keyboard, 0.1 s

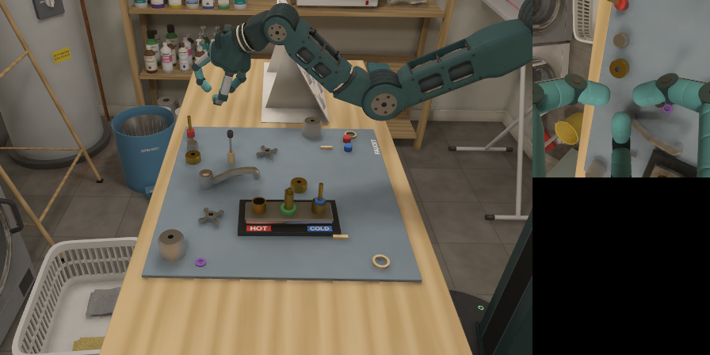R -117 506 995, -38 92 11, 86 40 -31, 23, tips 0 -20 137, 18 10 136, -17 10 137. Base. Camera 680, 0 60 80, 100 -1 0

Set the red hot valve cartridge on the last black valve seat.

> a16 r4 w16 i1 j2 x1
